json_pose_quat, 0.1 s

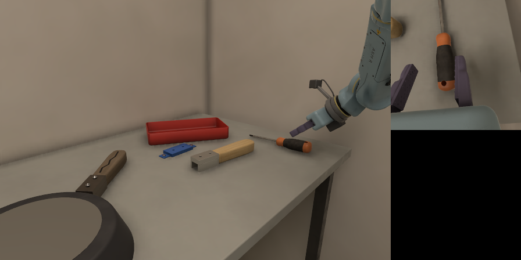R 432 -454 64, 76 -1 -65, 0 -100 1, 57. Camera 140 272 293, 68 -67 -31, -70 -71 -1
{"arm": {"position": [0.432, -0.454, 0.064], "rotation": [0.004, 0.908, 0.001, 0.418], "gripper": 0.057}}

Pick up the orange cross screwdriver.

{"arm": {"position": [0.440, -0.453, 0.038], "rotation": [0.004, 0.909, -0.003, 0.418], "gripper": 0.050}}
